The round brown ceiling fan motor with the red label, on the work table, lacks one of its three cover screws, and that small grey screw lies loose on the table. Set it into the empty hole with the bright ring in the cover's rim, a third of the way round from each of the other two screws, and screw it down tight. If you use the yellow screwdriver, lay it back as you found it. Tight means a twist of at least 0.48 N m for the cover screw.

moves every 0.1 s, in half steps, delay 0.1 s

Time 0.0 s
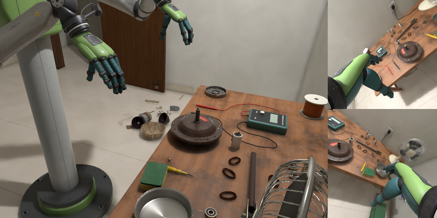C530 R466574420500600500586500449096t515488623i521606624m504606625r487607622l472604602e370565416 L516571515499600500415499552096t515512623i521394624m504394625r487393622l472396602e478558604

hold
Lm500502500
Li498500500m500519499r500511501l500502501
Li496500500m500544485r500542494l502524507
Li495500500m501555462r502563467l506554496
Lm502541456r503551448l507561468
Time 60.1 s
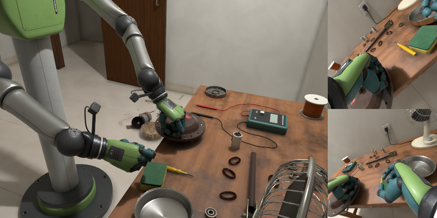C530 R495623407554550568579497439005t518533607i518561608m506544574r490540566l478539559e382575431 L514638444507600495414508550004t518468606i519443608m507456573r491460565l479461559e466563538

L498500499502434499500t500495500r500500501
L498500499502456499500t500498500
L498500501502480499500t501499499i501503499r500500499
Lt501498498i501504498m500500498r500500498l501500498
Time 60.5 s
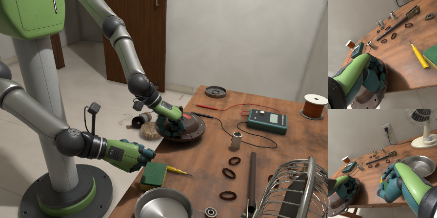C530 R495623407554550568579497439005t518533607i518561608m506544574r490540566l478539559e382575431 L514638444508600499401508514000t517465607i518443608m506456574r490460566l478461560e456562524

Lm500500497r500500497l501500497
L502498499500524500500t500497498i500504498r500500497
L502498499500554500500t500497499m500500497l500499498e560508570
L502500501500568500500t500496499r500499498e562502576
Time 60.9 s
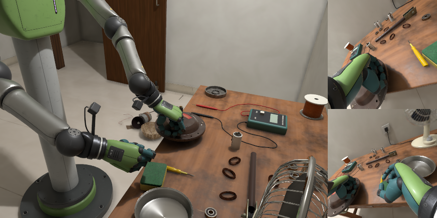C530 R495623407554550568579497439005t518533607i518561608m506544574r490540566l478539559e382575431 L514638444508600498406508532000t519465606i519445607m506456571r490460563l479461557e461563530

L502500499500570500500l500499499e548498565
L500500500500570500500e537496550
L500502500500570500500t499497499i500503499e529490535
L502500501498546501500t499499499i500501499
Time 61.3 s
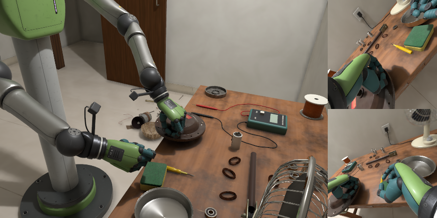C530 R495623407554550568579497439005t518533607i518561608m506544574r490540566l478539559e382575431 L514638443506600495430508571000t519464606i519445608m506456569r490459561l479460556e468562539

L502500501498516501500t500501500i500500499
L501502502501478502500t500502500i500499500
L501500502501448502500t500503500i500498500
L498500499498434501500t500503500i499497500
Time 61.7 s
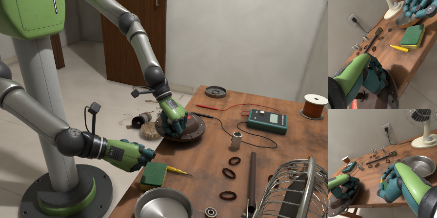C530 R495623407554550568579497439005t518533607i518561608m506544574r490540566l478539559e382575431 L514638444505600495430508571000t519465606i519444607m506456569r490459561l479460556e470561541

L498500499499432498500t500505500i499493500m500500501r500500501l500500501
L498500499499430498500t499502500m500500502r500500502l500500502
L498500499500432500500
L498500501500452500500m500500502r500500502
